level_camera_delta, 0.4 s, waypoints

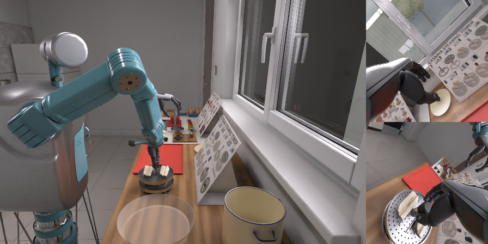R -118 450 884, 7 100 3, -9 -3 100, 41, tips 15 19 124, 21 74 125, 4 75 125. L -50 302 1176, 43 90 -2, -90 44 4, 44, tips 15 -17 124, 21 -76 125, 4 -76 125. Base. Camera 573, 0 29 96, 100 -1 0

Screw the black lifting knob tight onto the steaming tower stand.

R500501499499449500501t500500500i500500500m500500500 L500500500500500500499t500500500i500500500m500501500 B500500500
